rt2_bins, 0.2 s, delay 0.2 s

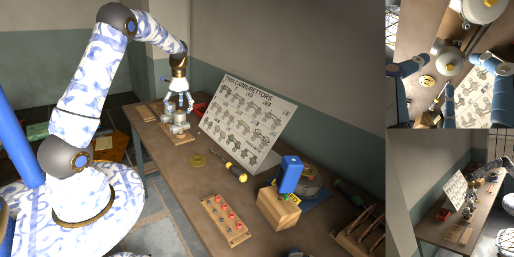R 501 280 997, 0 -1 -100, 100 -7 0, 75, tips 0 -46 147, 40 23 146, -40 23 146. Base. Camera 118 -483 1410, 44 73 -52, 86 -50 2

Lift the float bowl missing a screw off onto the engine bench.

0 128 128 118 128 128 128 119 128 128 128 128 128 128 128 128 128 128 128 128
